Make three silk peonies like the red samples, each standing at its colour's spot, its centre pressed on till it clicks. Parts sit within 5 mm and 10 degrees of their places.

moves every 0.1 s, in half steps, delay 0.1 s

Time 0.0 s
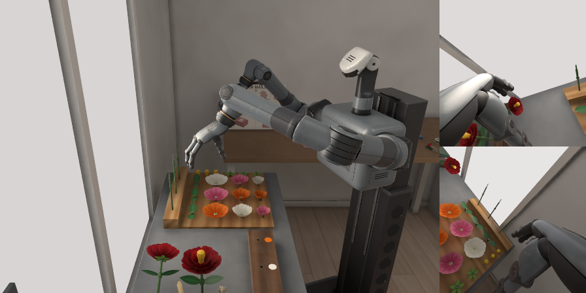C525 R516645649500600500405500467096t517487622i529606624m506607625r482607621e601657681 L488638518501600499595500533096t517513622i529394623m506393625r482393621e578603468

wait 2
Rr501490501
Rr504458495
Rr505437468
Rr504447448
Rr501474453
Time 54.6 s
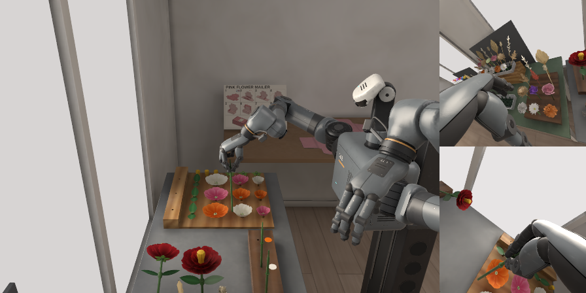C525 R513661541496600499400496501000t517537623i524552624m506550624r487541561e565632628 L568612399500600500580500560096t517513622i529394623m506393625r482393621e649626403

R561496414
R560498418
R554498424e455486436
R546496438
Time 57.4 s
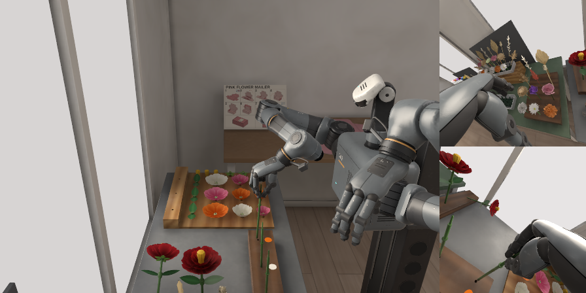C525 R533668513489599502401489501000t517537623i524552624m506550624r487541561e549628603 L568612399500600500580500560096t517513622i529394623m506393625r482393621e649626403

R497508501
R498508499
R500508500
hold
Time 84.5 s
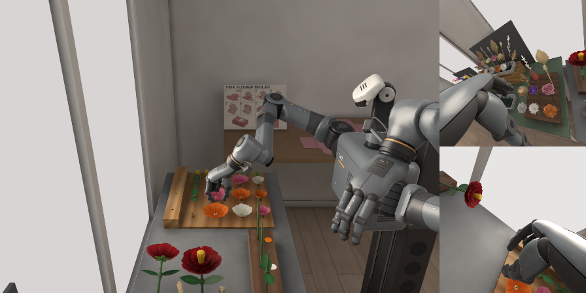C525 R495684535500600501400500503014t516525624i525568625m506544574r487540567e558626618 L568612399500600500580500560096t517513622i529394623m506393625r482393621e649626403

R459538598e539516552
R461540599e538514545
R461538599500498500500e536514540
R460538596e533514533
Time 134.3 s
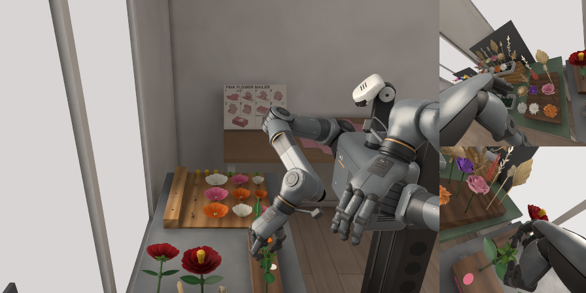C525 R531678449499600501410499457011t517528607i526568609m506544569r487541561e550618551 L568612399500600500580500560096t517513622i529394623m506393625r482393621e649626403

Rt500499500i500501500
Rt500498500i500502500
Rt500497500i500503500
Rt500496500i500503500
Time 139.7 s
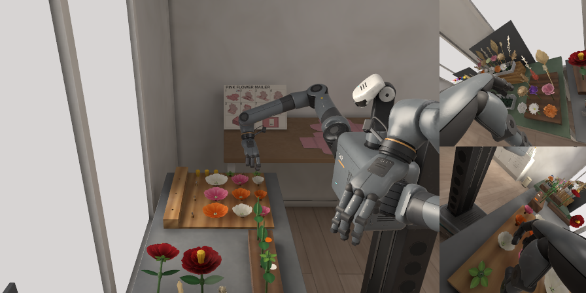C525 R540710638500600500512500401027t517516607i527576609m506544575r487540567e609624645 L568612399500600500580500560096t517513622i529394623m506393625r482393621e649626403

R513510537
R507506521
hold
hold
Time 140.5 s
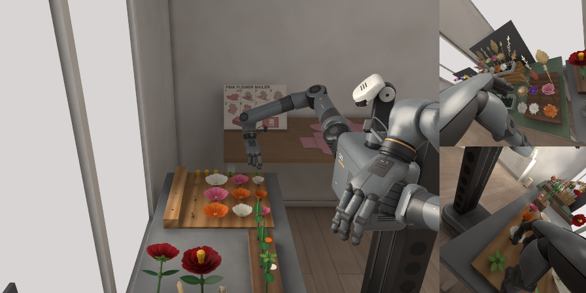C525 R542714645500600500513500401027t517516607i527576609m506544575r487540567e608626645 L568612399500600500580500560096t517513622i529394623m506393625r482393621e649626403

R499536502
R500538500
R501536498t501503500i500497500
R500526500t500505500i499495500
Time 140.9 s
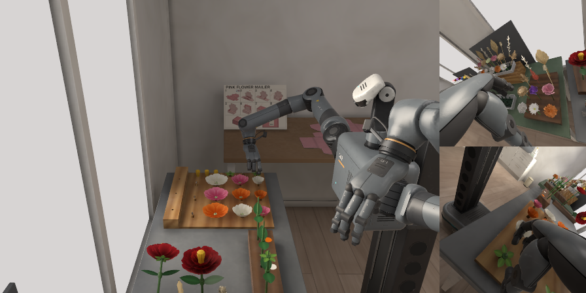C525 R542722645500600499513499401026t517517607i527576609m506544575r487540567e605629646 L568612399500600500580500560096t517513622i529394623m506393625r482393621e649626403

R498516499
R500508500t500504500i500495500
Ri499495500
Ri499495500
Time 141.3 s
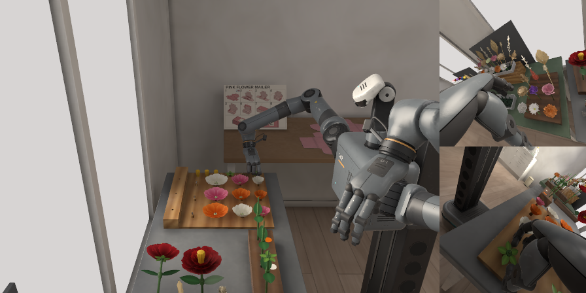C525 R542724645500600500513500401018t517522608i526569609m506544575r487540567e604630646 L568612399500600500580500560096t517513622i529394623m506393625r482393621e649626403

Rt500502500i500495500
Rt500503500i500501500
Rt500503500i500501500
Rt500504500
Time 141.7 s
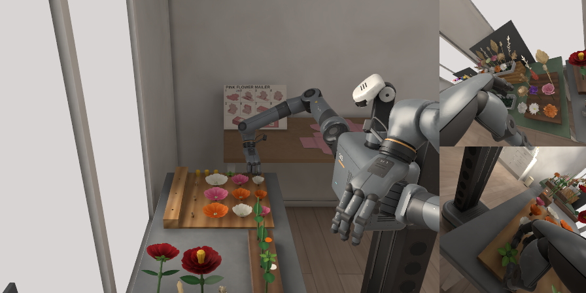C525 R542724645500600500513500401015t517524608i526568609m506544575r487540567e604629646 L568612399500600500580500560096t517513622i529394623m506393625r482393621e649626403

Rt500504500
hold
Rt500503500
Rt500499499i500498499
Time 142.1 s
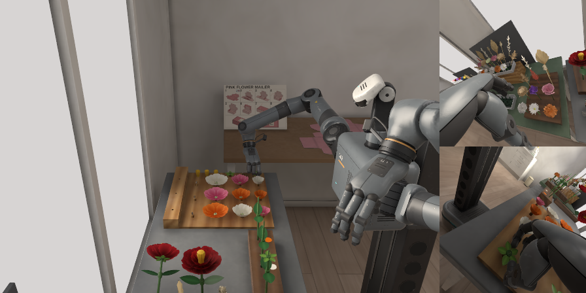C525 R542724645500600500513500401012t517528608i526569609m506544575r487540567e604629646 L568612399500600500580500560096t517513622i529394623m506393625r482393621e649626403

Rt501501499i500496499m500500498r500500498
Rm500500497r500500497
hold
Rt500501500m500500497r500500497
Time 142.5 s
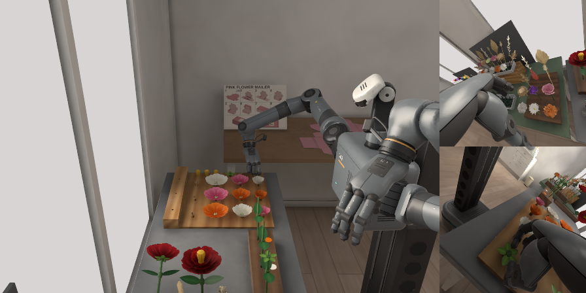C525 R542724645500600500513500401012t517527607i526567609m506544572r487540564e604629646 L568612399500600500580500560096t517513622i529394623m506393625r482393621e649626403

Ri500498499m500500497
R500490500r500501498
R500478500m500500498
R500466500
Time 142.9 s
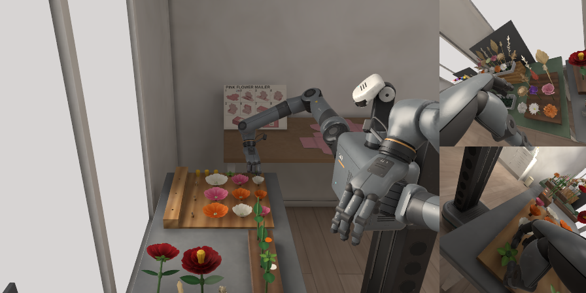C525 R542722645500600500513500401012t517527608i526566608m506544569r487541562e605629646 L568612399500600500580500560096t517513622i529394623m506393625r482393621e649626403

R498456495
R492454476
R484458455501502498500
R477460433501508498500
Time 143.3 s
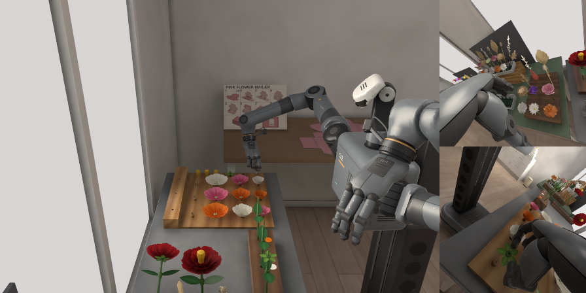C525 R541714642500600500513500401012t517527608i526566608m506544569r487541562e608626646 L568612399500600500580500560096t517513622i529394623m506393625r482393621e649626403

R470462415500514500500
R468464405500520500500
R468464405499524502500
R468464405499524502500
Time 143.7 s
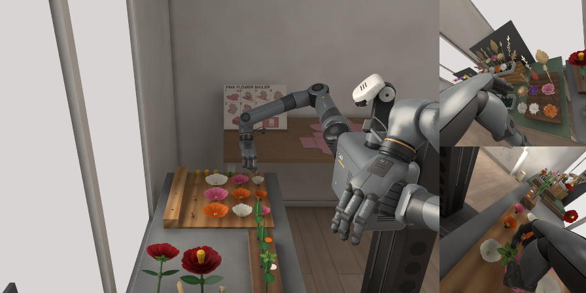C525 R535706623501600501501501400012t517527608i526566608m506544569r487541562e610623645 L568612399500600500580500560096t517513622i529394623m506393625r482393621e649626403

R468464405498524499500
R468464405498526499500t500502499i500499500
R468466405499526502500
R467466407499526502500
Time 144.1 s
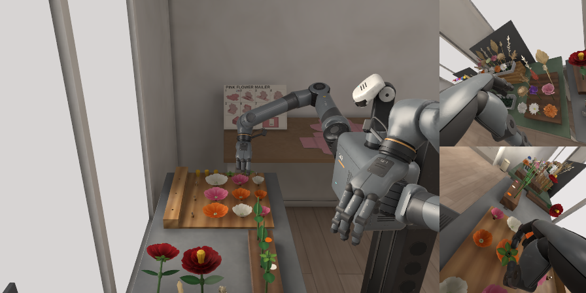C525 R528698603501600501483501402012t517527608i526567609m506544569r487541562e610622645 L568612399500600500580500560096t517513622i529394623m506393625r482393621e649626403

R468464405497526501500
R468464405498526499500
R468464405500526500500i500498499r500500499
R466464404499526502500i500498500
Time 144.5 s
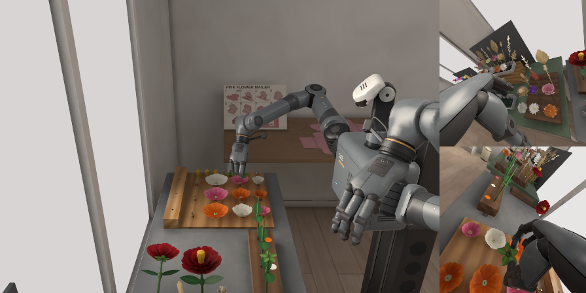C525 R520689580501600501462501407012t517527607i526567609m506544569r487541561e602625644 L568612399500600500580500560096t517513622i529394623m506393625r482393621e649626403

R468466405499526502500t501502499e448512493
R468464405499526502500t501503499m500500499e438510486
R468464405500526500500i500498499r500500499
R473466403498528499500
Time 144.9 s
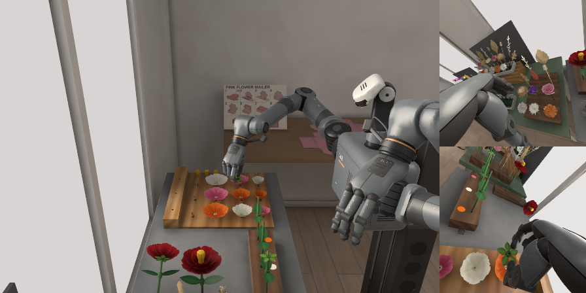C525 R513682559500600502445501416011t517527607i526567609m506544568r487541561e589628641 L568612399500600500580500560096t517513622i529394623m506393625r482393621e649626403

R478466403497528501500t500502499
R491464403499528502500
R503462402500528500500
R518464402500526500500
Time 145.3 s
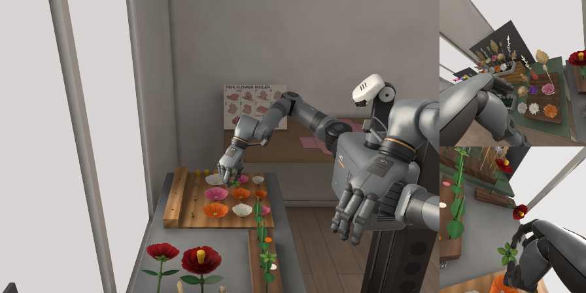C525 R510675541500600501431501427012t517527607i526567609m506544568r487541560e577630636 L568612399500600500580500560096t517513622i529394623m506393625r482393621e649626403

R526466404499526502500e437488445
R533470405499526502500e439480437
R536472402497526501500m500500499
R536478402498524499500
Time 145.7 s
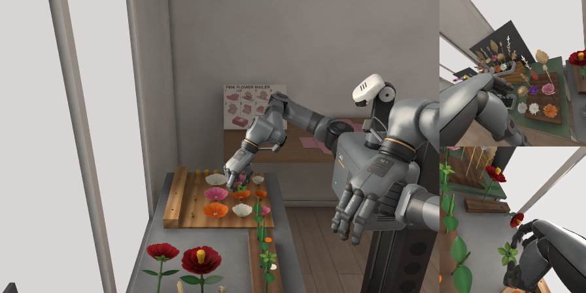C525 R516668520500600502419501442012t517527607i526567609m506544568r487541560e563627624 L568612399500600500580500560096t517513622i529394623m506393625r482393621e649626403

R535484404500522500500
R534492410500518500500
R530494419500512500500
R525496434500506500500
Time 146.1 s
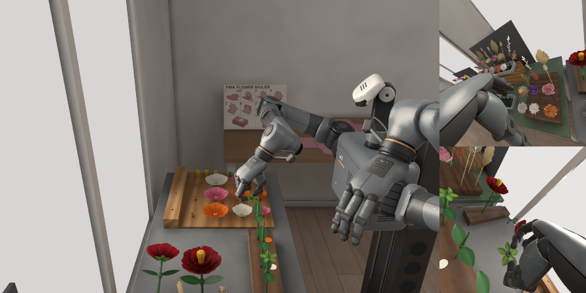C525 R524665500500600502411500455012t517527607i526567609m506544567r487541560e551624605 L568612399500600500580500560096t517513622i529394623m506393625r482393621e649626403

R520496450e487486449
R514498467
R508498479m500500501
R504500491r500500501
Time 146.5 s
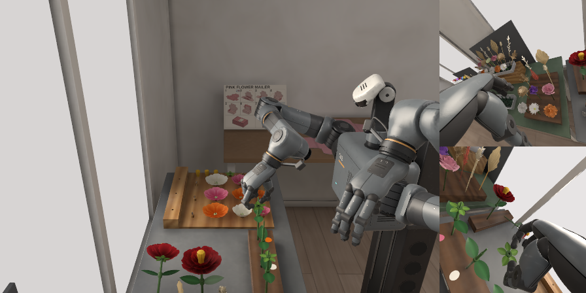C525 R527664490499600502410500456012t517527607i526567609m506544567r487541560e547622593 L568612399500600500580500560096t517513622i529394623m506393625r482393621e649626403

R501500498498502499500
Rm500500501
hold
R501500498
R506504492
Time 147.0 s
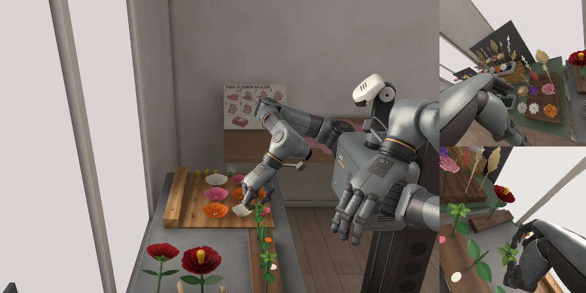C525 R528664489500600501410500457011t517527607i526567609m506544568r487541561e547622591 L568612399500600500580500560096t517513622i529394623m506393625r482393621e649626403

R514510485
R521514475
R524518469
R518518476
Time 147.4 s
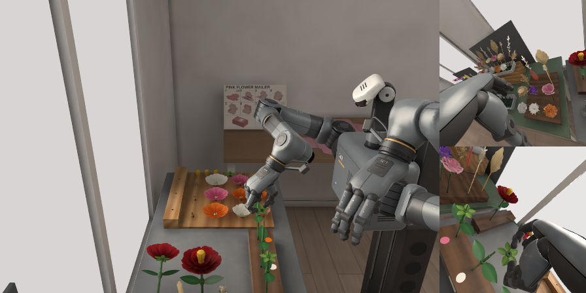C525 R530666486500600501410500457012t517527607i526567609m506544568r487541561e546622588 L568612399500600500580500560096t517513622i529394623m506393625r482393621e649626403

R509514486
R501510494
R496508500
R495508502
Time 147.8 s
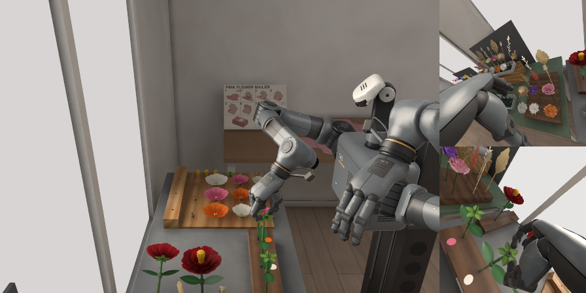C525 R533669482500600501410500457012t517527607i526567609m506544568r487541561e545623584 L568612399500600500580500560096t517513622i529394623m506393625r482393621e649626403

R496506500
R496506500
R496506500
R497504501
